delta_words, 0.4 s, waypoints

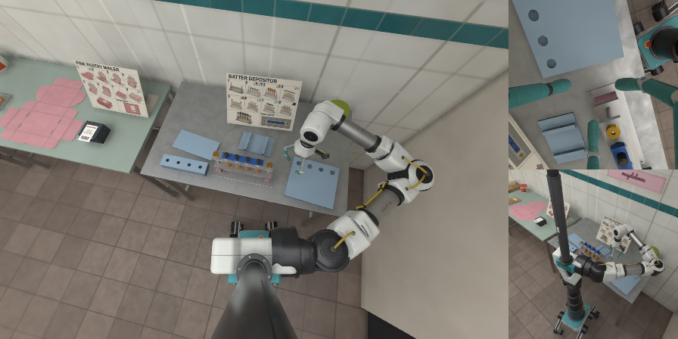R 189 833 354, -1 100 1, -89 0 -46, 63, tips 0 -38 199, 33 19 200, -33 19 200. Base. Head 0 69. Camera 1094, 0 93 36, 100 0 0

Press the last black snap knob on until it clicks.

R right 21 up 1 near 5 tipaway 0 close 1t500500500i500500500m500500500 B500500500
